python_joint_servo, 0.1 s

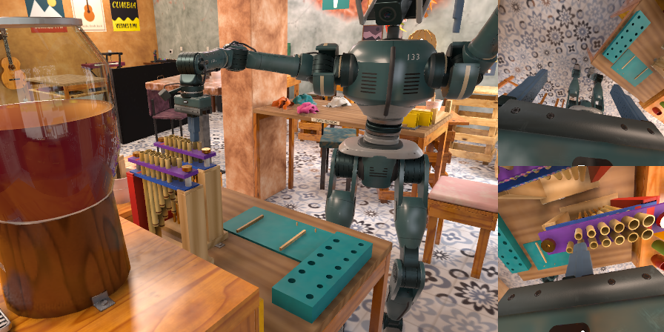R joints 120 70 -122 72 -80 89 22, 459 -540 327, 2 -1 -100, -40 -92 1, 0. L joints 142 15 -124 54 -41 108 -149, 488 165 613, 0 0 -100, 0 -100 0, 110. Torso joints 424. Base. Camera 1423 -69 615, -90 -28 -34, -29 96 -2
right.servo_j([2.092, 1.227, -2.130, 1.259, -1.400, 1.551, 0.390])
right.gripper.move(0.000)
left.servo_j([2.480, 0.269, -2.161, 0.941, -0.721, 1.889, -2.598])
left.gripper.move(0.110)
torso.move(0.424)
base.move(0.000, 0.000, 0.000)

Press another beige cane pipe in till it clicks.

right.servo_j([2.096, 1.227, -2.124, 1.256, -1.395, 1.574, 0.387])
right.gripper.move(0.002)
left.servo_j([2.481, 0.265, -2.160, 0.932, -0.721, 1.895, -2.601])
torso.move(0.423)
